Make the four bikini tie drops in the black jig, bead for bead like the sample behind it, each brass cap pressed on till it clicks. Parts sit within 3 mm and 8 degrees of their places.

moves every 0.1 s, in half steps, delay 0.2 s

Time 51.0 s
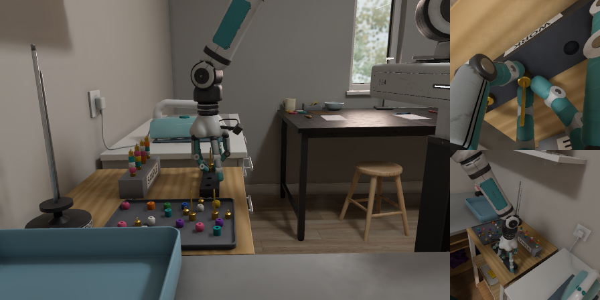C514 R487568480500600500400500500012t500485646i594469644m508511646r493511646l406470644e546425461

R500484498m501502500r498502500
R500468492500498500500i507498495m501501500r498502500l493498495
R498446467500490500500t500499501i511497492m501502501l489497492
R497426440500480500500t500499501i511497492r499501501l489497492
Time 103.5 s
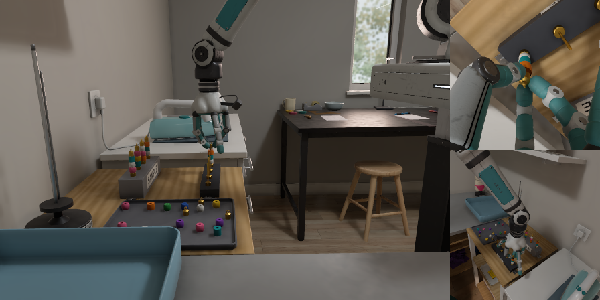C514 R487555493500600500400500500009t500487646i598468641m507510646r492510646l398467639e552419465

Rt500499499l500500501
Rt500499500m501501500r499501500l502500501
Rt500497500m502502500r498502500l501500501
Rt500499500i502499499m501501500r499502500l499500499
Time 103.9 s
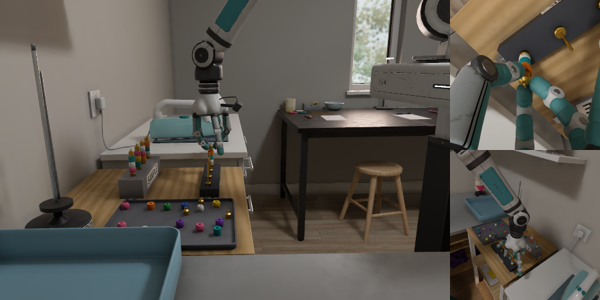C514 R487556493500600500400500500011t500486646i598468641m508511646r491511647l398467638e552419465

R502496498t500499500i508497494m501502500r499502500l492498493
R504494501t500499500i511497492
R504490501i510497492m501501500r500501500l493498495
R502488500i507498494r500501500l489496490
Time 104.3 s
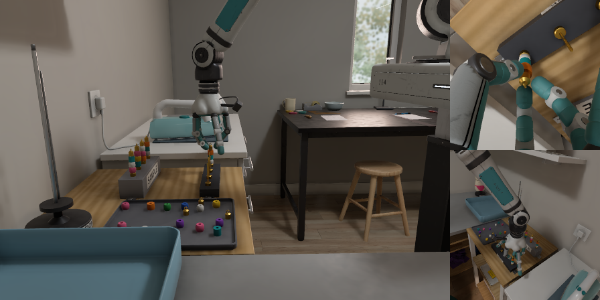C514 R487555493500600500400500500015t500484646i600467639m509512646r490512647l399467639e552419465

Ri505498496l490497491
Rl493498493
Rt500501500r501499500
Rt500504500m498497500r503496500
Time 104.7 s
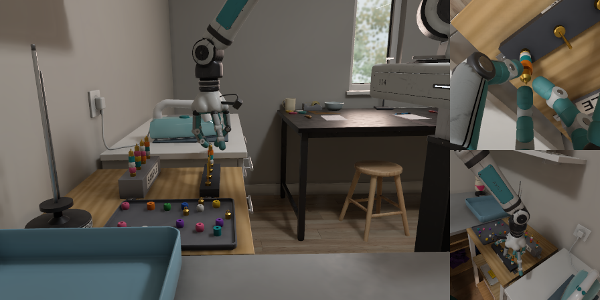C514 R487554494500600500400500500017t500483646i613463629m510513646r490513647l392465634e553418465

hold
Rt500504501r503496500
Rt500504500m497497500r503496499
Rt500505500m497497500r503496500
Rt500505500m497497500r503495500
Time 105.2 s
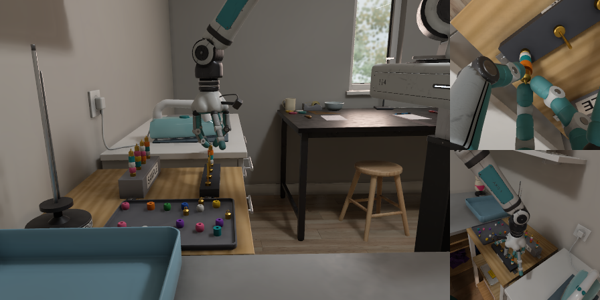C514 R487554494500600500400500500011t500487646i613463629m508511646r492510647l392465633e553418465

Rt500500499m497496500r501500500
Rt500506496i499500501m496496497r505495496l496499497
R504506499t500508496i498501502m495494496r506494495l497499497
R504512499l498499498
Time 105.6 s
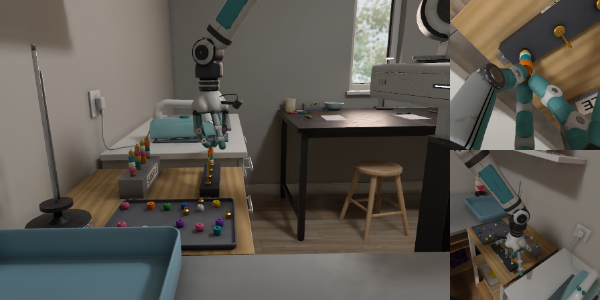C514 R487554494500600500400500500005t500490648i613463629m507509648r493508648l392465633e553418465

R507518497t500505498i498501502l501500500
R507524497r505494496l503501503
R507524497r505495497
Rt500505498
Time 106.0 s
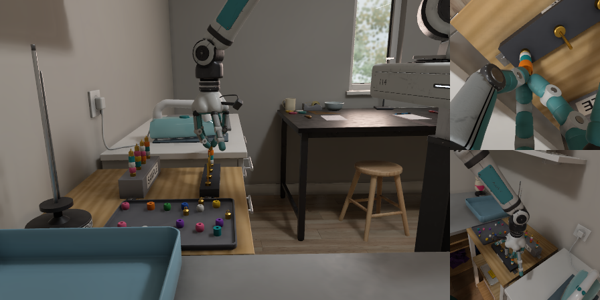C514 R487554494499600500400499500002t500493646i611464631m507508647r494507647l390464632e553418465

Rl499500499
hold
R506520499
R504508499
R502494500t500503498m497496497r504496497l498499499
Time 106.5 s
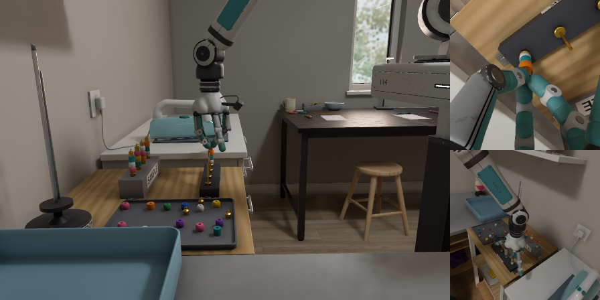C514 R487554493499600500400499500002t500493646i610464632m507508647r494507647l392465634e552418465

R500488500t500501499m499499499r501499499l499500499
R500482500t500499500m500501500r500501500
Rt500496500i501500499m501504500r499503500l498499498
Rt500492501i502499498m502506500r497505500l497499497
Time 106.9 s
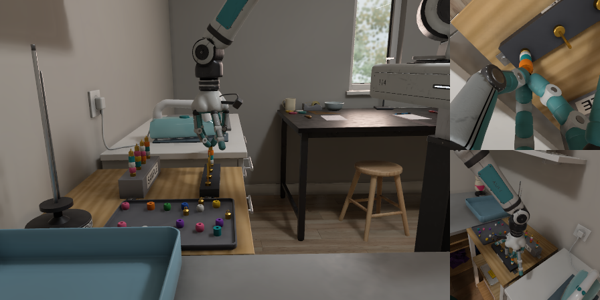C514 R487553494500600500400500500000t500494645i610464632m507507646r494506647l392465634e553418465

Rt500490501m504507500r496507500l496498497
R500498500i502499498m503505500r497506500l497499497
Rt500499500m499500500r500501500
R498498489500498500500t500498500m500501500r499502500
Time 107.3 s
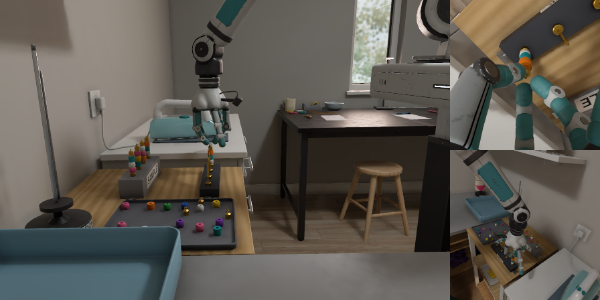C514 R487552493500600500400500500012t500486646i611464631m509512646r491511647l390464631e554417465

R492498476500496500500t500497500m501502500r498503500l499500499
R479498451500494500500
R464498424500492500500r499502500
R454498399502490500500
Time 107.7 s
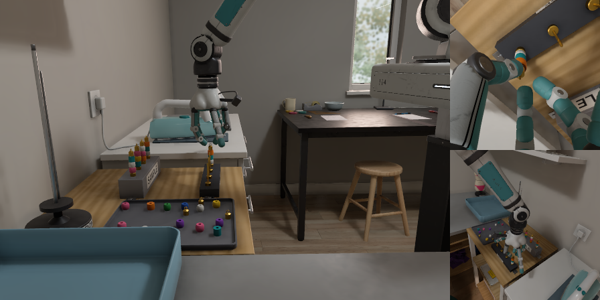C514 R486552492500600500400500499018t500483647i612463630m510514646r490514647l388464630e553417464

R450498389500488500500
R449498384500488500500
R449498384500488500500
R447498382500488502500
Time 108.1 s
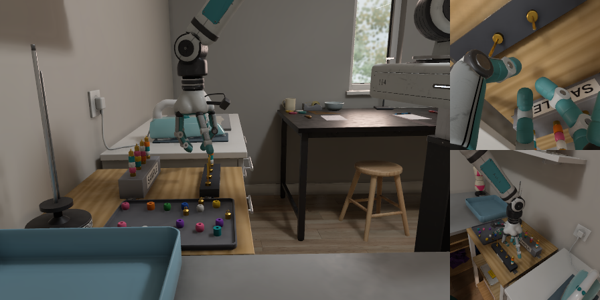C514 R476552471500600500400500491023t500480647i612463629m511516647r489516647l388464629e548419454

R447500384498488502500
R450512390498488502500
R454526401498488500500
R465532426500492500500
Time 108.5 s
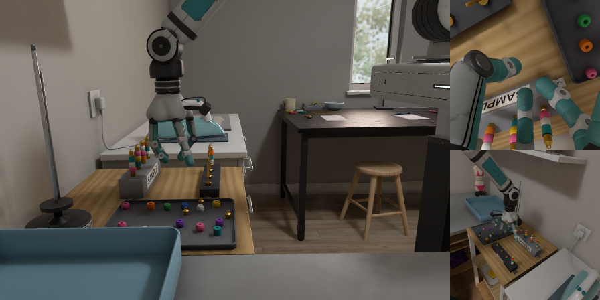C514 R465552445500600501402500482023t500480647i613463629m511516647r489516647l388464629e543424441

R480532453500496502500
R492520478
R499506494498498502500
hold
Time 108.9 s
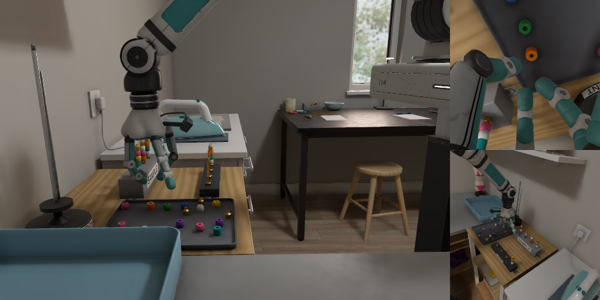C514 R457558428500600501403501476023t500480647i613463629m511516647r489516647l388464629e537433433

hold
hold
hold
hold
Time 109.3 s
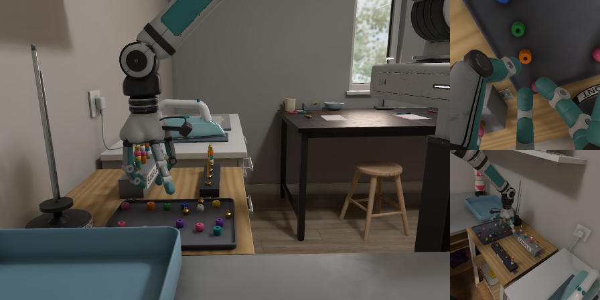C514 R456559427500600500403500476023t500480647i613463629m511516647r489516647l388464629e537434433

R501498504
hold
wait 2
R500514498
R500532498
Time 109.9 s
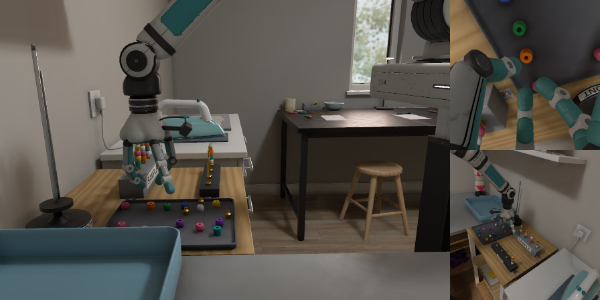C514 R456559428500600500403500476023t500480647i613463629m511516647r489516647l388464629e537434433

R502544498
R502546500
R502538500
R502528502t500502500m499499500r501498500
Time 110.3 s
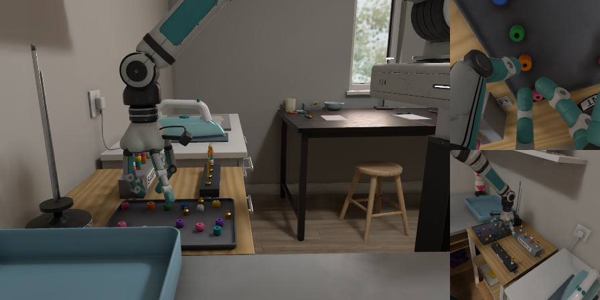C514 R456566427500600500403500476023t500480647i613463629m511516647r489516647l388464629e535438433

R502516502t500505500m497496500r503495500
R502508502t500505500
R502502500t500501499m500499499r501499499
R502500500t500505498i499500501m498497498r503496498l502500502
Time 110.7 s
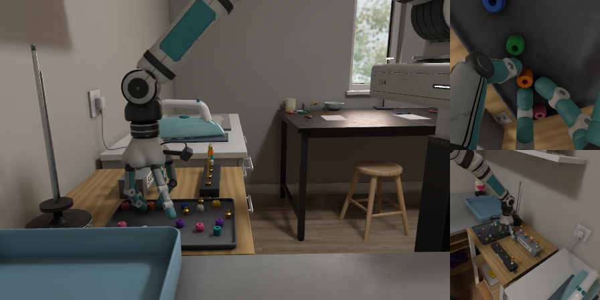C514 R456573427500600500403500476020t500482647i613463629m511515647r489514647l388464629e533442432

Rt500508496i496501504m496495497r505494496l504501503
Rt500509496i494502505m495494497r505493496l506502505
Ri493502506m496494497l506502505
Rt500507496i494502505l506502505
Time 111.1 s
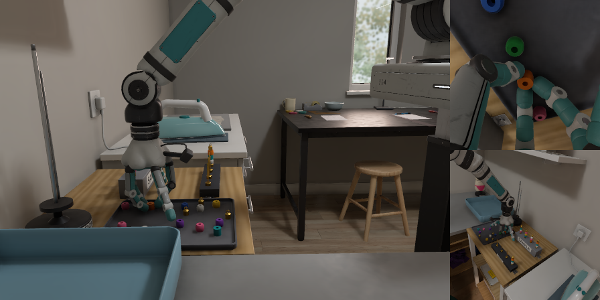C514 R456573427500600500403500476014t500485646i612463630m509513646r491512646l388464630e533443432

R504496503i494502505l506502505
R506488509500502500500i494502505l506502504
R511476518l506502504
R520458534500504500500l507502504
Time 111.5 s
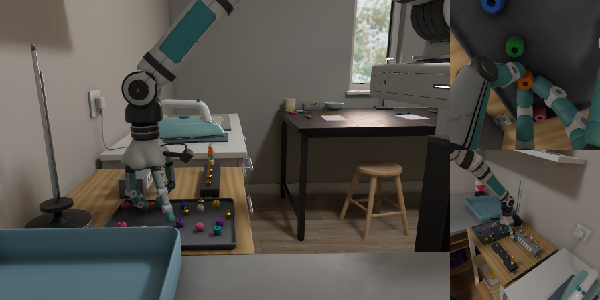C514 R456573427500600500403500476012t500486646i605466636m508512646r492512646l396466636e533443432

R531440551500506500500l507502504
R540424567500510500500l507502504
R548420579500510500500
R551432585500510498500l505502503
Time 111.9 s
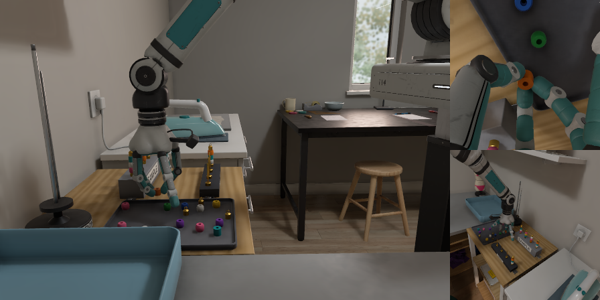C514 R459567433500600500402500478012t500486646i600467640m508512646r492512646l403469641e537434436

R550448587500512498500
R550470587500512498500
R553486586500512500500
R551496583500512500500
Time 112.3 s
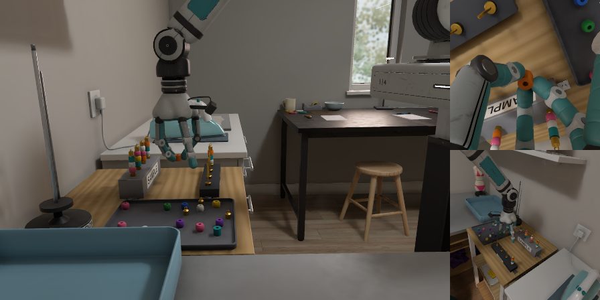C514 R471550452500600500401500487012t500486646i600467640m508512646r492511646l410471645e546419445

R550496581500510498500
R543498572502508498500
R534498557502508500500
R523500537500506500500
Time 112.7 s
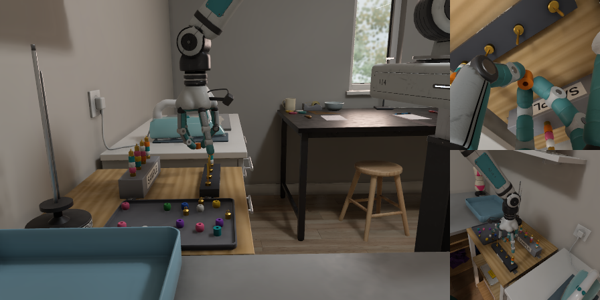C514 R481549470500600499400500495012t500486646i600467640m508512646r492511646l411471645e552414453

R516500523
hold
R504498503
hold
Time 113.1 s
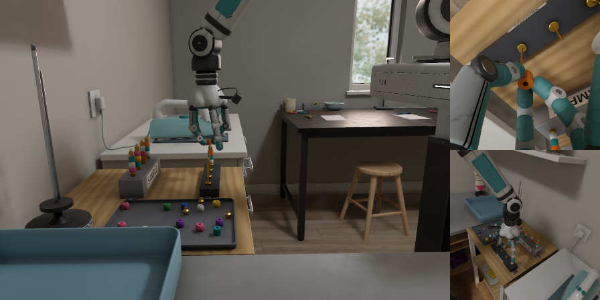C514 R487549480500600499400500499012t500486646i600467640m508512646r492511646l411471645e555413458

hold
Rm496494496
hold
R502498498
hold
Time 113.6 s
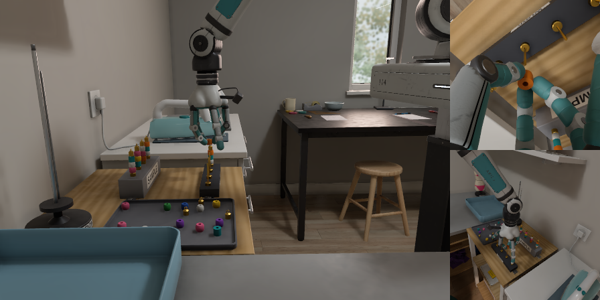C514 R487549480500600500400500499012t500486646i600467640m508512646r492511646l411471645e555413458

R502498498
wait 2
R502508500
R502518500
R502522500
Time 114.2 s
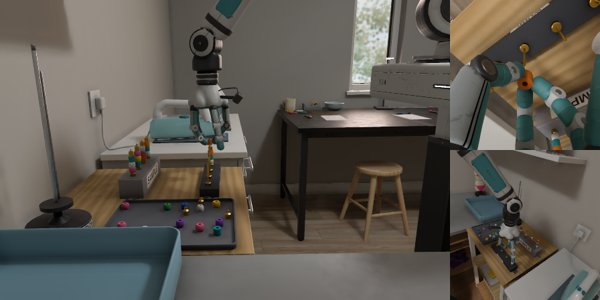C514 R487549480500600500400500499012t500486646i600467640m508512646r492511646l411471645e555413458

R502518500
R502516500
R502518500
R502522500
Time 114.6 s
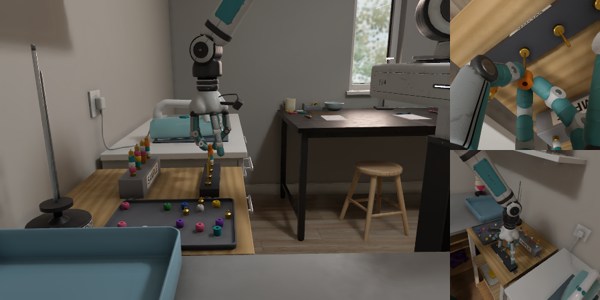C514 R487553480500600500400500499012t500486646i600467640m508512646r492511646l411471645e553415458

R500526500
R502530500
R502530500
R502530500
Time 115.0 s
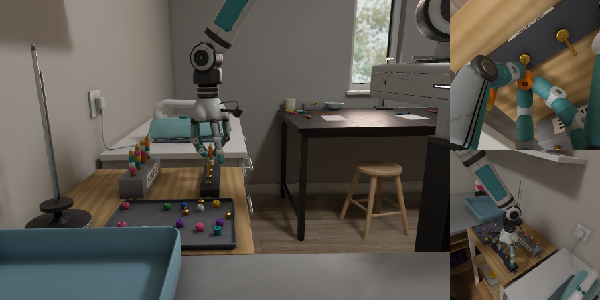C514 R487557480500600500400500499012t500486646i600467640m508512646r492511646l411471645e550418459

R502528498t500505497m497496497r504496497
R502518498t500502499m499498499r501499499
R502508500t500499500m500501500r499500500
Rm500501500r499501500
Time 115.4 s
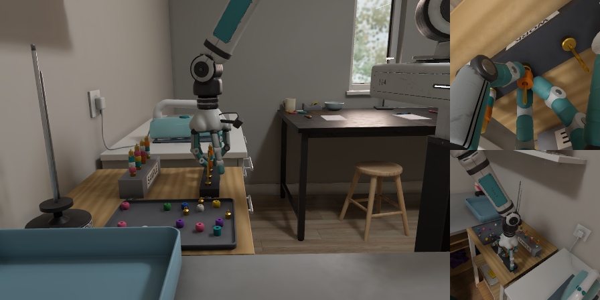C514 R487565480500600500400500499012t500486646i600467640m508512646r492511646l411471645e547423460

Rt500499500m501501500
Rr500501500
Rt500497500m502502500r499502500
hold
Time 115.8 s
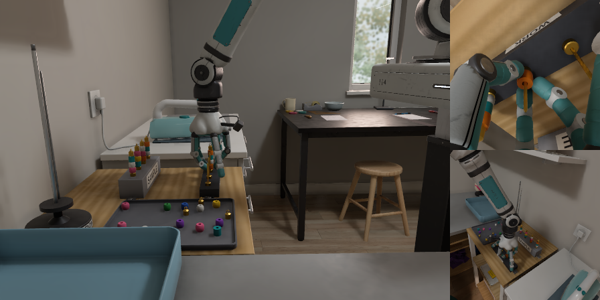C514 R487566480500600500400500499016t500484646i600467640m509513646r490512646l411471645e547423460

R500488498i504499497r498502500l493498496
R500474498t500499500i507498495r499502500l487496492
R501450486500496500500t500499500i510497492m501501500r499502500l487496492
R502432468500490500500i507498494l487496491
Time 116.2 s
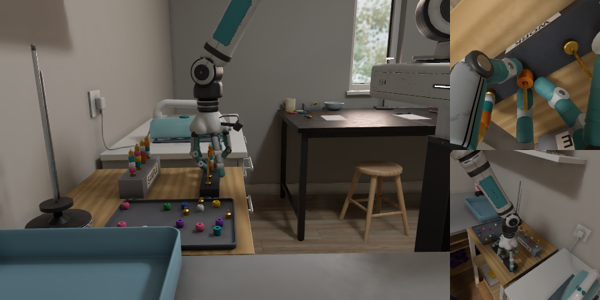C514 R487566480500600500400500499020t500482646i600467640m510515646r490514646l411471645e547423460

R501434441500482500500i506498495l490496493
R500450416500474500500i504499496m501501500l492497494
R500472396500468500500i503499497m500501501l494498495
R500490386500464500500
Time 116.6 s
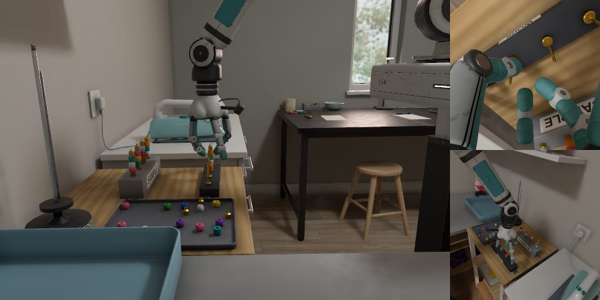C514 R487554473500600500400500492023t500481646i609464632m511516646r488516646l394466635e552415455

R498498384500464500500
R500500384500464500500i501500499l498499499
R500498384498462500500
R500498382498462500500
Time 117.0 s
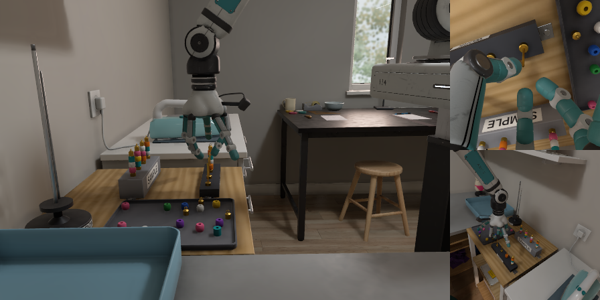C514 R486550449500600501406500467024t500481646i612464630m512517647r488516646l388464630e554411443

R498500384498464500500
R498506384498464500500
R500522394498466500500
R499538408500470500500
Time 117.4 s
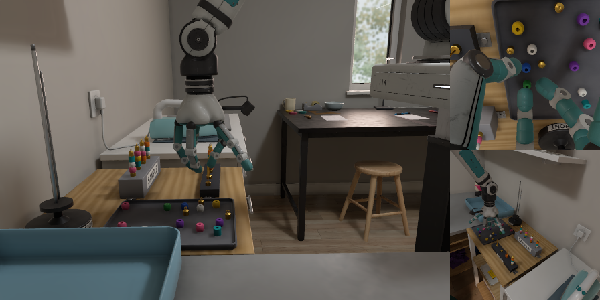C514 R486550426500600501417500445024t500481646i613464629m511517647r488516646l388463630e553411430

R500540435500478502500
R500530459498486502500
R501516484
R501504496
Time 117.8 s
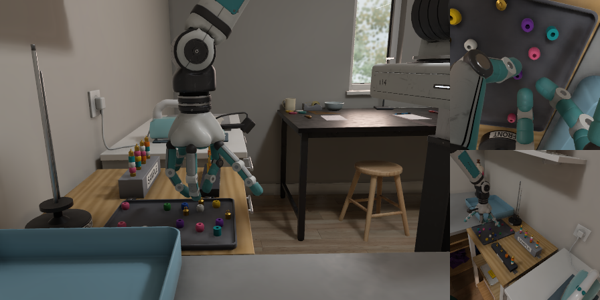C514 R486556404500600501433501426024t500481646i613464629m511517647r488516646l388464630e550417420

hold
hold
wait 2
R501498504
R501498506
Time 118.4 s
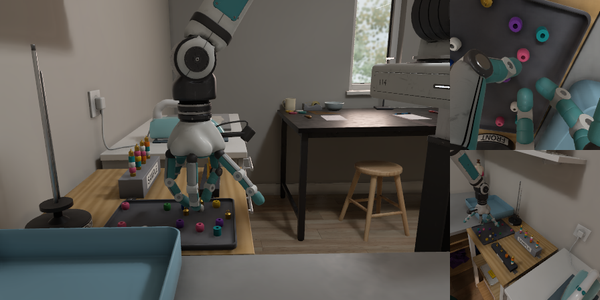C514 R485560400500600500436500424024t500481646i613464629m511517647r488516646l388464630e549419418

hold
hold
hold
R502512502
R504530503
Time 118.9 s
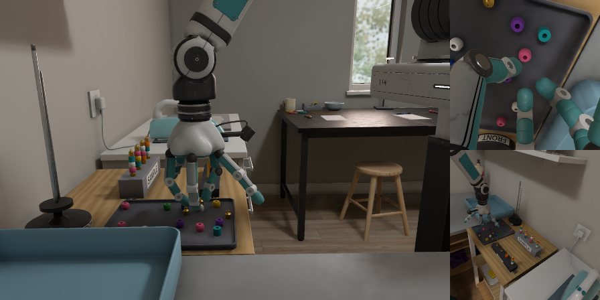C514 R485560400500600500435500424024t500481646i613464629m511517647r488516646l388464630e549419419

R504542503
R502544502
R502540502
R502528502t500501500m499498500r501499500
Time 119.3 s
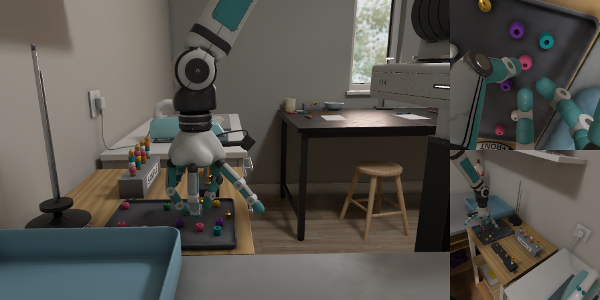C514 R486564401500600500435500424024t500481646i613464629m511517647r488516646l388464630e546422418

R502516500t500504500m497495500r503496500
R502508500
R502502502t500504500r503496500
Rt500503499i499500501m498497498r501498499
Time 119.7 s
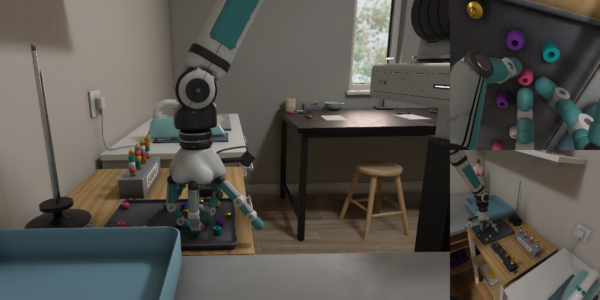C514 R485572400500600500435500424021t500482646i613464629m511515647r489515646l388464630e543427417

Rt500505497i496501503m496495497r503496497l502501501
Rt500508496i494502505m495493496r504494496l505502505
Ri494502505l507502506
Rt500507496i494502505l506502505
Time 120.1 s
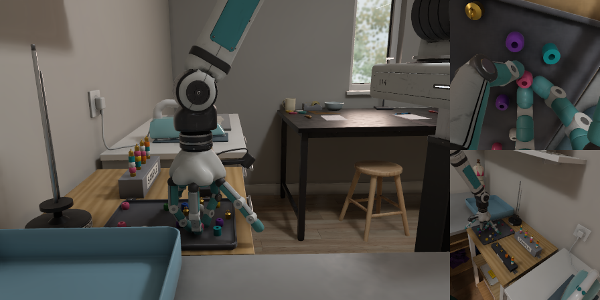C514 R485573401500600500435500424014t500485646i612464629m509512647r491512646l388464630e543427417

R502496502i494502505l506502504
R503486507i494502504l504502503
R503472515500504500500i494502504l503501502
R501448535500510500500i494502504l505502503
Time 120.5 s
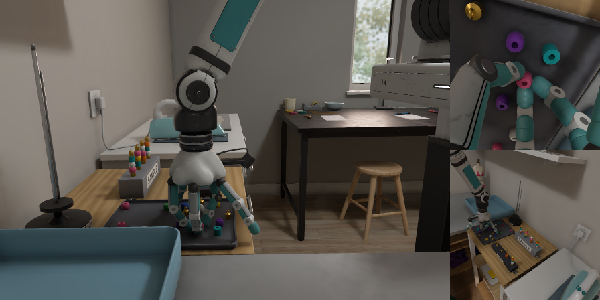C514 R486573401500600500435500424012t500486646i605466635m508511646r492512646l396466637e543427417

R501428559500518500500i493502504
R502416584500526500500i493502504l504501503
R505418601500530500500i493502504l504501502
R503438609500534500500
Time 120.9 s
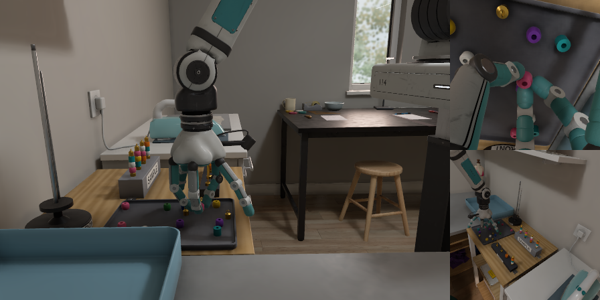C514 R486565406500600500432500427012t500486646i598468640m508511646r492512646l402468641e547420422

R503460611500536498500i496501502l499500499
R503482613500534498500l501500500
R503494613500534500500l503501501
R503498613502536500500
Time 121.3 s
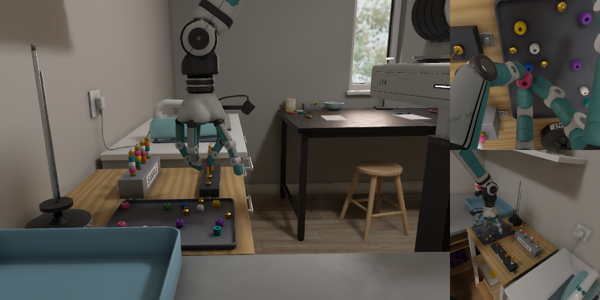C514 R486549430500600500414500448012t500486646i590471645m508511646r492512646l406470643e554410434

R505498611502536500500m496494496l504501502
R505498611500534500500
R503498609500534500500
R504500596502530500500
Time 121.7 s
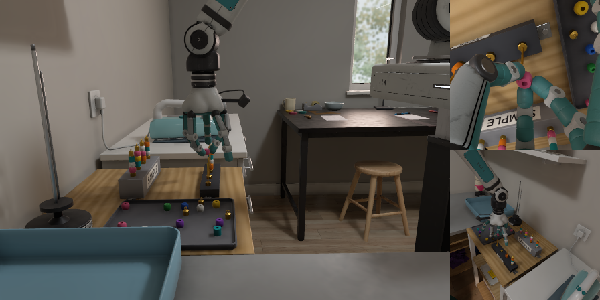C514 R486549452500600500405500469012t500486646i589471645m508511646r492512646l409471644e555410446

R503500580502524500500
R503498556502518500500
R502496533502512500500
R502498513
